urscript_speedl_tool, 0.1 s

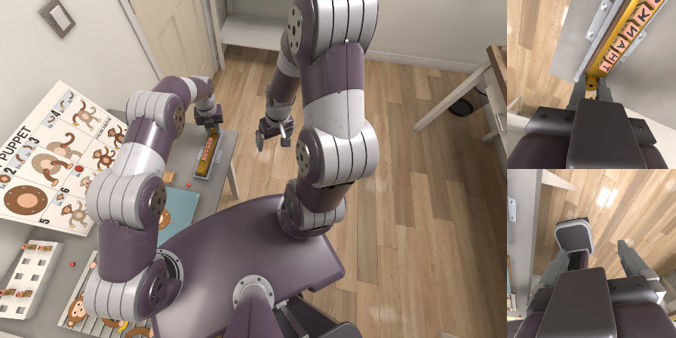R 69 634 395, 0 100 0, 92 0 40, 94. L -159 707 491, 0 100 0, -99 0 -13, 23. Base. Camera 758, 0 91 42, 100 0 0

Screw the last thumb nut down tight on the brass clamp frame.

speedl(in_tool([0.000, 0.000, 0.000, 0.00, 0.00, 0.00]), a=5) # right
rq_move(0) # right
speedl(in_tool([0.000, 0.000, 0.000, 0.00, 0.00, 0.00]), a=5) # left
rq_move(255) # left
set_base([0.000, 0.000, 0.00])
